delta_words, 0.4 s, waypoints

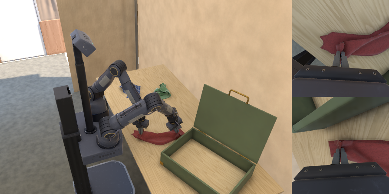R 227 1333 1410, 28 94 18, -81 33 -49, 4. L -38 1332 1397, 0 100 0, 91 0 -42, 4. Base. Camera 1387, 0 59 81, 100 0 0

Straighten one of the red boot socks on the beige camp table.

R down 31 away 19 tipnear 3 tipleft 4 open 2 L left 1 down 31 away 19 tipaway 0 open 1 B500500500
